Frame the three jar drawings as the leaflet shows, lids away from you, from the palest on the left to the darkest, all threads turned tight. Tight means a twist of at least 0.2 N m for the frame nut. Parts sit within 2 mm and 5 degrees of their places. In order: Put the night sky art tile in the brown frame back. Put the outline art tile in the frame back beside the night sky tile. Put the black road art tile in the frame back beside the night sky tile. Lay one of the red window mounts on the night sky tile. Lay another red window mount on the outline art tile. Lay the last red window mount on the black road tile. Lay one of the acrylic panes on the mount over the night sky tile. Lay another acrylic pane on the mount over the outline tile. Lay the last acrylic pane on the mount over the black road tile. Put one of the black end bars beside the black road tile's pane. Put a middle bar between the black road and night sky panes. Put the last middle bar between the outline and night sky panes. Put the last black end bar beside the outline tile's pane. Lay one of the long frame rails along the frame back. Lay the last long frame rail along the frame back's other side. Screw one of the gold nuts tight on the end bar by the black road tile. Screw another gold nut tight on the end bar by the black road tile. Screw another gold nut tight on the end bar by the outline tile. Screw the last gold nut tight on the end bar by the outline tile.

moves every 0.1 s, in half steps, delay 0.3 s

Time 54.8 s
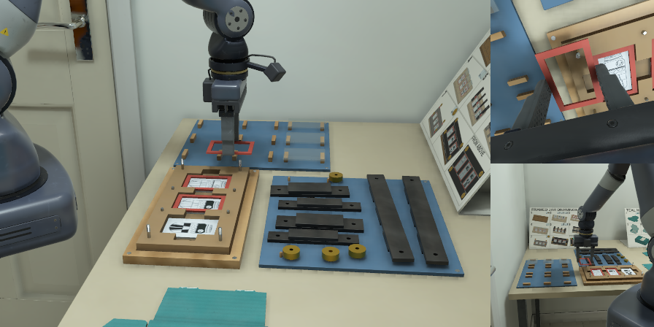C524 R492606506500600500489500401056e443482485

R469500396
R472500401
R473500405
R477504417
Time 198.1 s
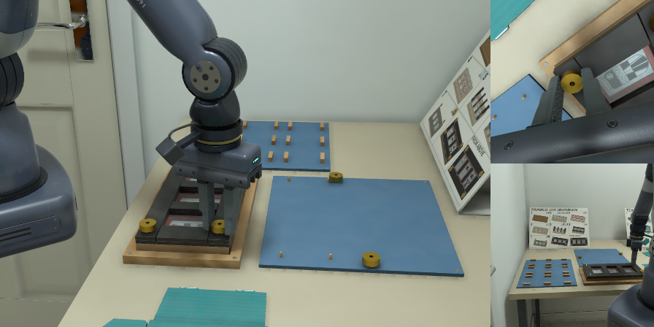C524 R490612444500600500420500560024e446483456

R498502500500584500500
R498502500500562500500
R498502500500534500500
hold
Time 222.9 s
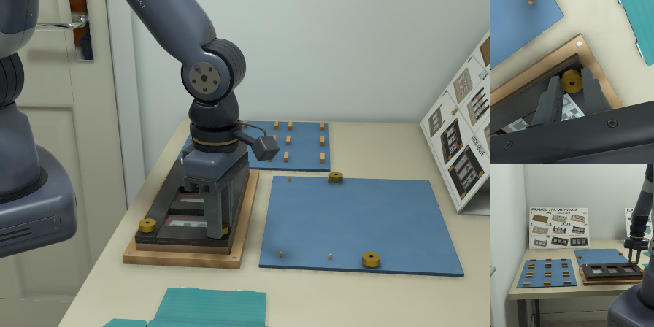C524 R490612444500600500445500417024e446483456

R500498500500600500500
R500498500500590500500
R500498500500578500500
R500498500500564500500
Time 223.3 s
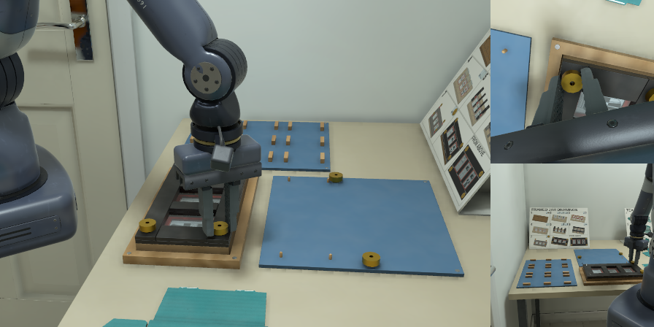C524 R490612444500600500405500470024e446483456

R500498500498552500500
R500498500498542500500
R500498500500536500500
R500498500500532500500
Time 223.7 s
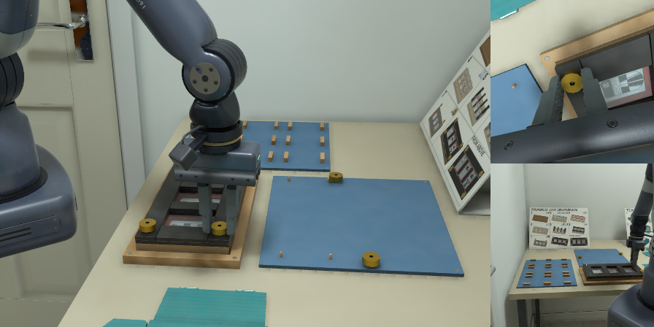C524 R490612444500600500403500523024e446483456

R500498500500530500500
R500498500500530500500
R500498500500532500500
R500498500500534500500
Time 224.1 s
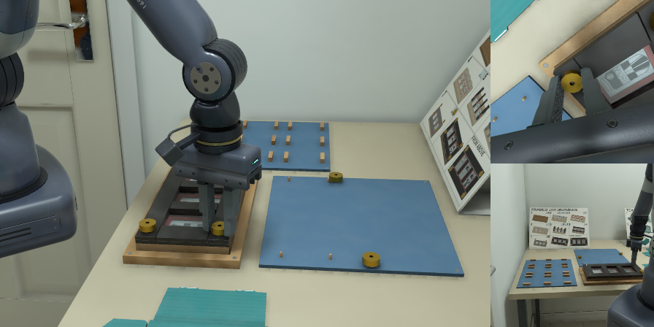C524 R490612444500600500413500549024e446483456

R500498500500538500500
R500498500500540500500
R500500500498540500500
R498500498498538500500
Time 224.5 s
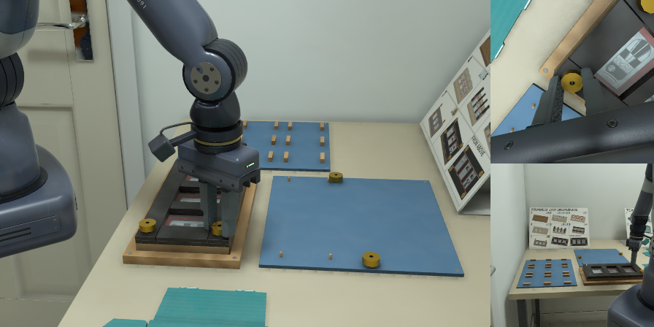C524 R490612444500600500425500566024e446483456

R498500500500536500500
R500500500500534500500
R500500500500534500500
R500500500500530500500
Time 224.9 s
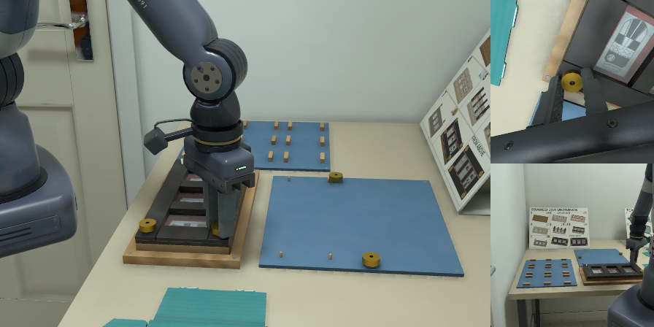C524 R490612444500600500450500586024e446483456

R498500500500524500500
R498498500500514500500
hold
hold
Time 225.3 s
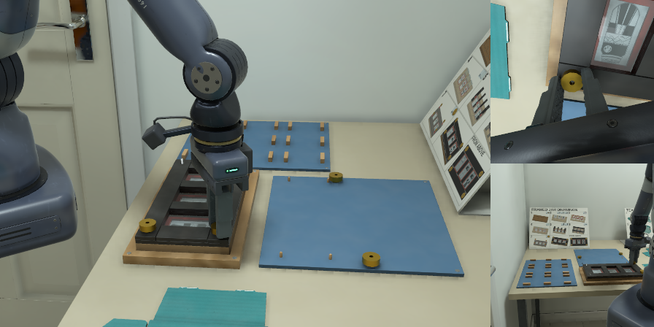C524 R490612444500600500468500595024e446483456

R500498500500502500510
R500498500500502500508
hold
R498500500
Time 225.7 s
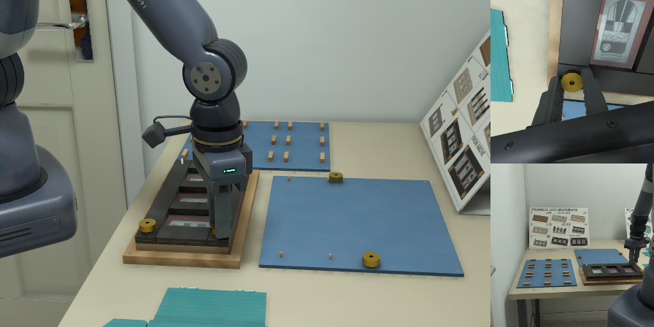C524 R490612444500600500471500596027e446483456

R498498500
R498490500
R502480500
R512474498
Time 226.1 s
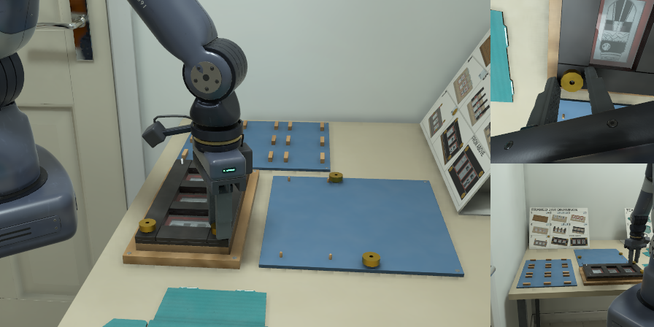C524 R490612444500600500471500596032e446483456

R527474495500496500500
R555482489500486500500
R578492485500476500503
R595498483500468500500
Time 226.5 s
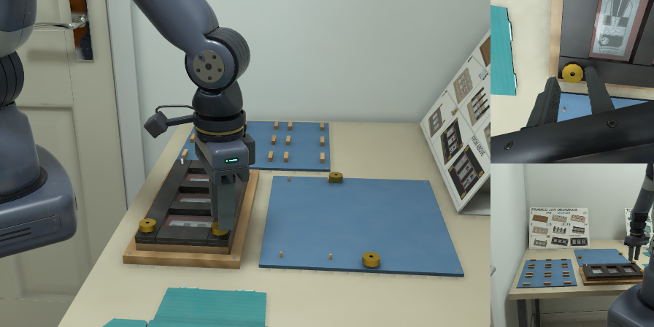C524 R492608443500600500471500596032e444482456

R602500482500462500500
R604502481500462500500
R604502481500462498500
R598502483502462498500
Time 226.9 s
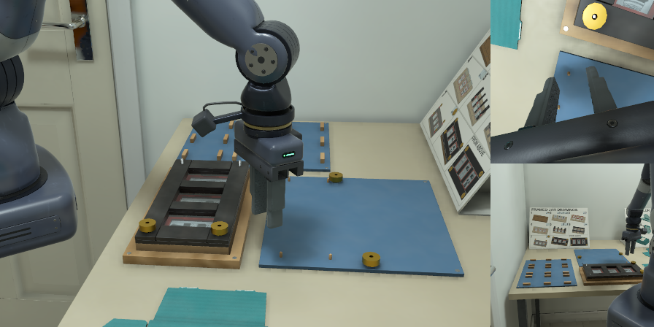C524 R509606440499600500453500588035e451486455

R592506482502462498500
R575514485500464498500
R555518489500464498500
R531518494500466498500
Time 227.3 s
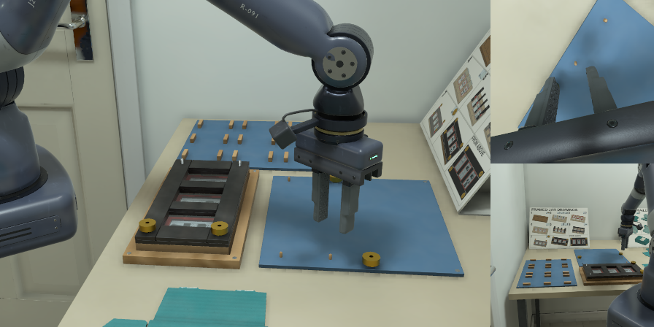C524 R532607436500600500429499571035e464498453

R514516497500470500500
R504508499500480500500
hold
R498498500500500498500
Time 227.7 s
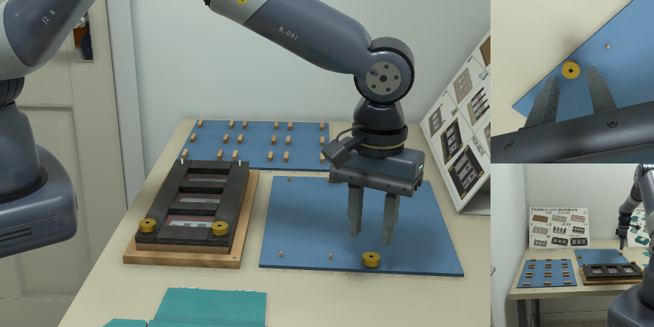C524 R543611434499600500412500548035e473508451

hold
hold
R498506500500498500500
R498516500500496500500
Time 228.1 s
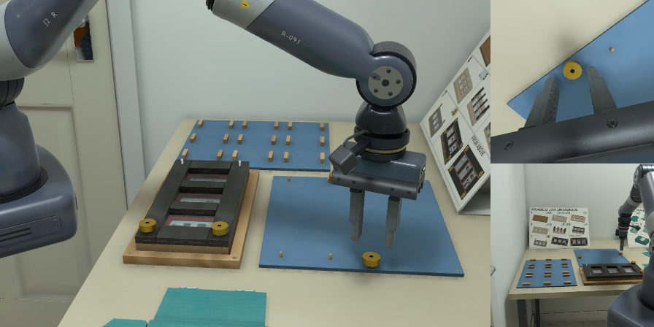C524 R543611434500600500411500545035e473509451

R498526500500494500500
R498528500500492500500
R498526500500490500500
R498520500500490500500
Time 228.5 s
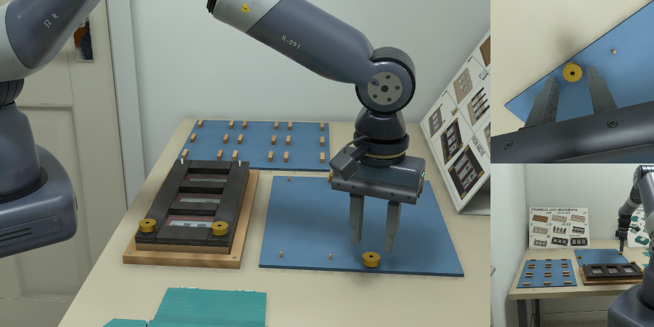C524 R543614434500600500410500543035e474509451

R498512500500492500500
R498508500500494500500
hold
hold
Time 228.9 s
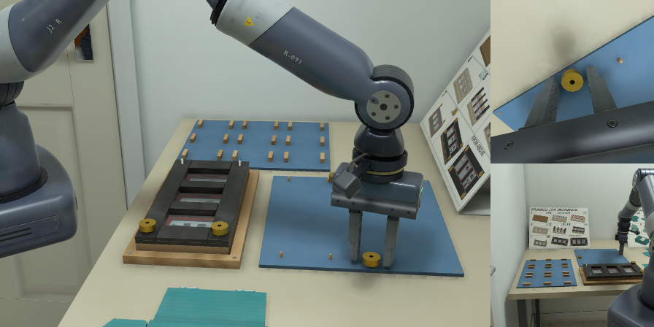C524 R543619434500600500407500537035e476512450

hold
R498498500500500498487
hold
hold
hold
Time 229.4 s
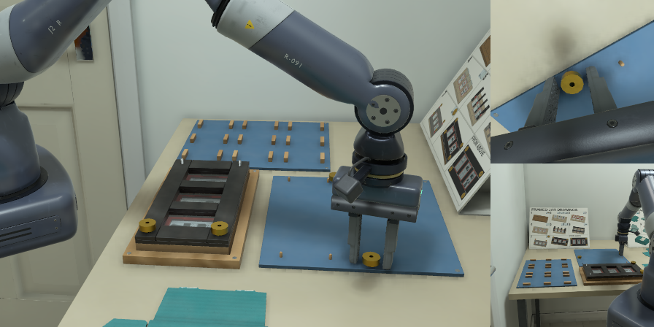C524 R543620434500600500406500535035e476513450

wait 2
R500496500
R500494500
R498490500
R498484500
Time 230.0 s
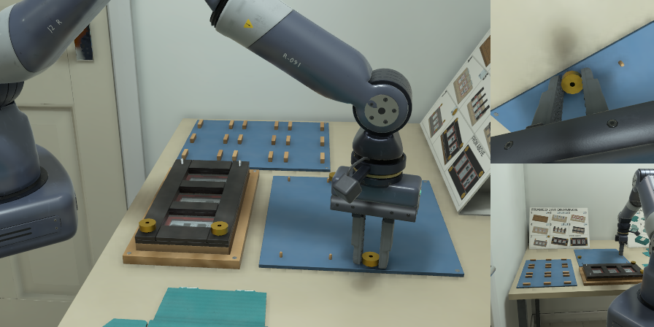C524 R543620434500600500406500535024e476513450

R498476500
R498468500
R496462503500496500500
R495458505500488500500
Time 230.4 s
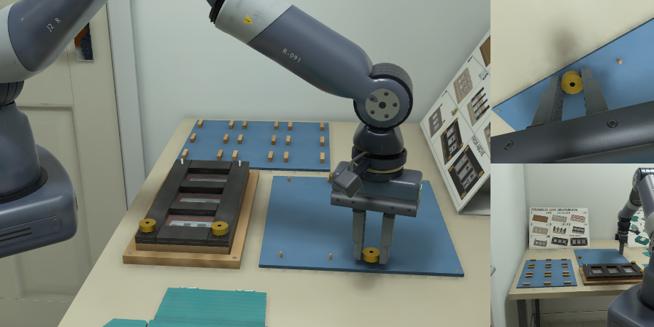C524 R543617434500600500406500535024e475511450

R492456512500478500500
R489456516500472500500
R486464521500468500500
R481472526500464502500
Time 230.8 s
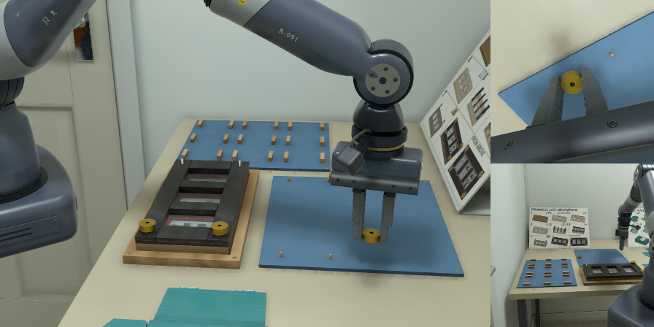C524 R542610435500600500404500529024e473508451

R478480533500462502500
R475488538502462500500
R472494542502464500500
R470496543500464500500
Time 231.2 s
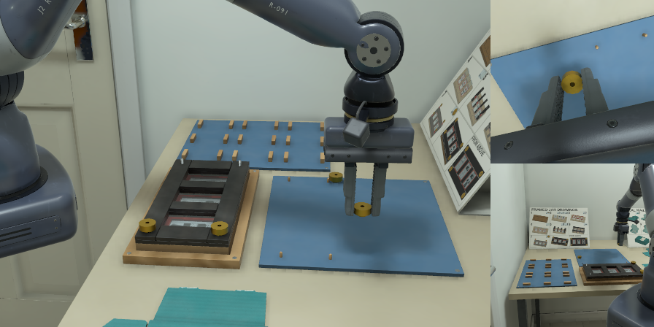C524 R538602441500600500400500500024e468501455

R470498545500462500500
R470498545500462500500
R468500545500462500500
R470498545500464500500
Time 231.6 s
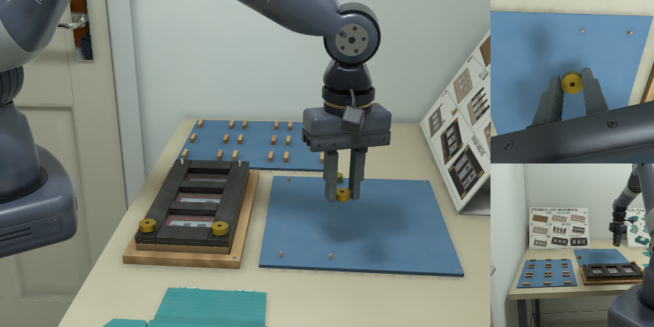C524 R532602451500600500404500472024e463496460

R470498545502462500500
R470498545502462500500
R468498545500462500500
R470498545500462500500
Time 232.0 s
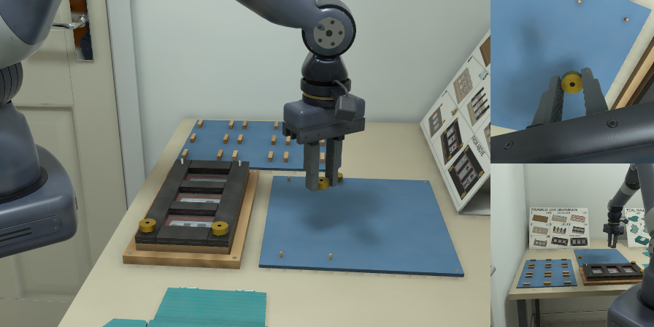C524 R526602460500600500416500446024e460492464

R470498543500464502500
R470500545500464502500
R470500545500462500500
R470498545502462500500
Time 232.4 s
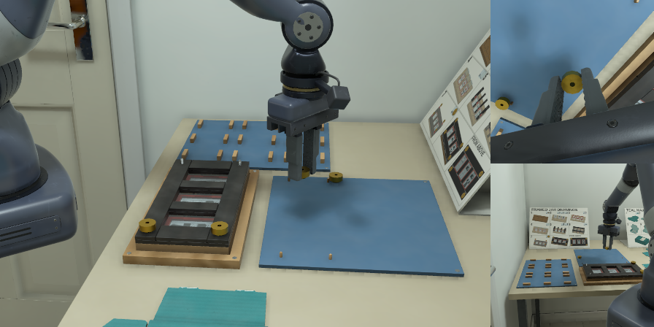C524 R520602470500600500434500425024e456488469

R470498543502462500500
R470498545500462500500
R470498545500462500500
R470498545500462500500
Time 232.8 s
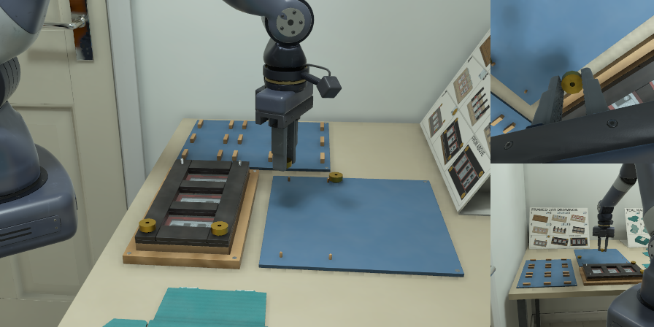C524 R513602480500600500458500409024e452486473

R470498545502462500500
R470500545502462500500
R471500540500464500500
R473498538500464502500
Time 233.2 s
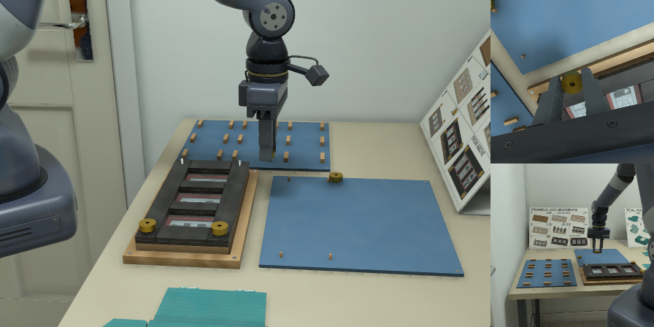C524 R508602488500600500482500402024e449484477

R476498535500462500500
R480498531500462500500
R481498526500462500500
R484500523502462500500
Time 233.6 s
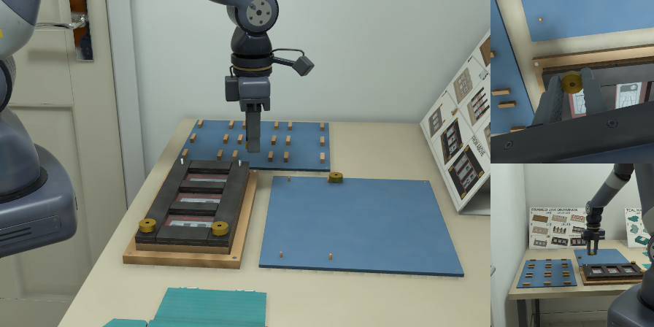C524 R502602497500600500510500401024e446483481

R487500519502464500500
R491498514500466502500
R492498510500470500500
R495500505500478500500
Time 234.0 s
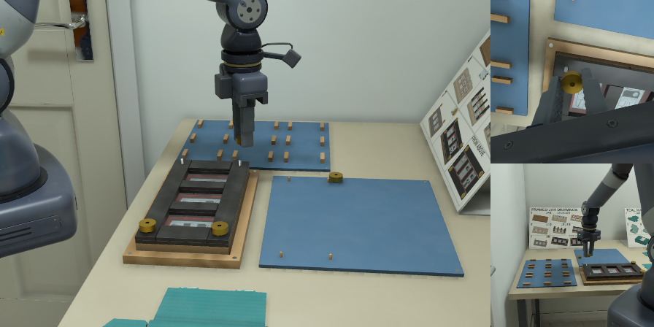C524 R498602504500600500541500409024e444482484

R496498503500484500500
R498498500
hold
hold
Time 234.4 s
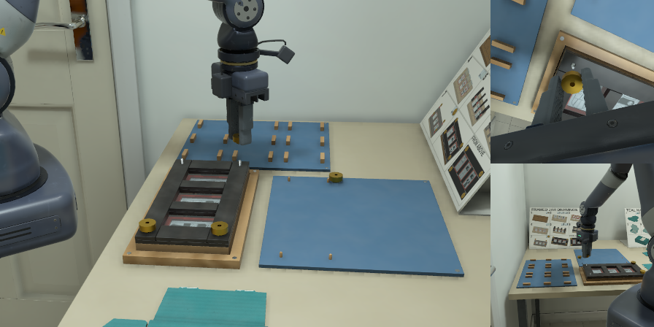C524 R497602505500600500557500418024e443482484

hold
hold
R500500498
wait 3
R500508498
R500518498
R497530496
R498536498
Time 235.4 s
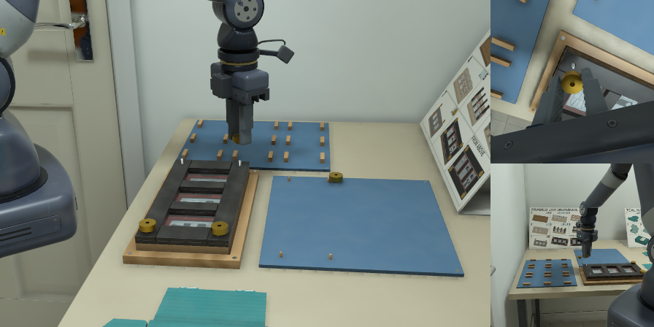C524 R497602505500600500557500418024e443482484

R500530498
R500522498
R500516498
R500512500
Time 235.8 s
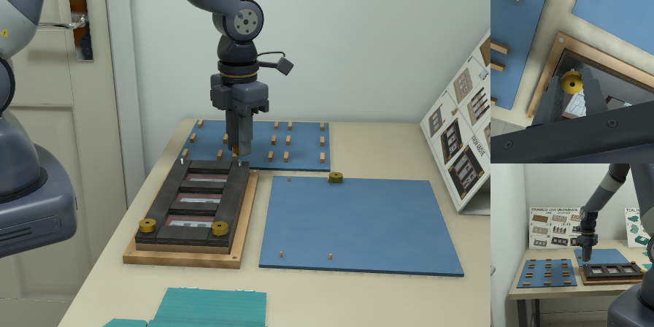C524 R497608505500600500557500418024e447484486

hold
hold
R498502498500522500500
R500502498500548500500
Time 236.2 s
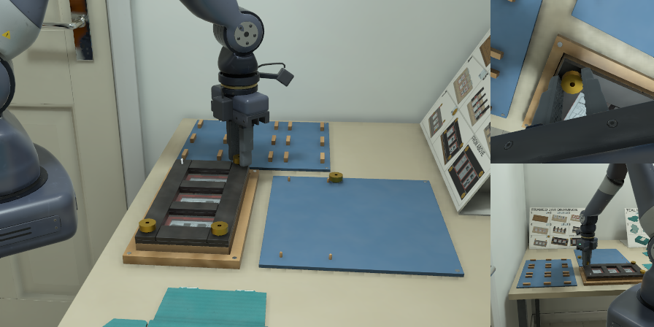C524 R497612505500600500557500418024e450486487

R498502498500574500500
R498502500500594500500
R498502500500606500500
R498502500500608500500
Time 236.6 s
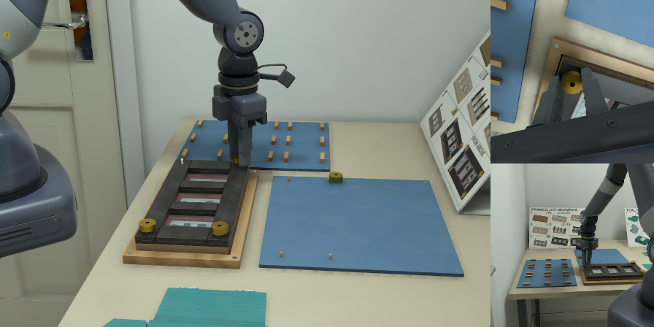C524 R497612505500600500537500407024e449486486

R498502500500606500500
R498502500500608500500
R498502500500606500500
R498502500500608500500
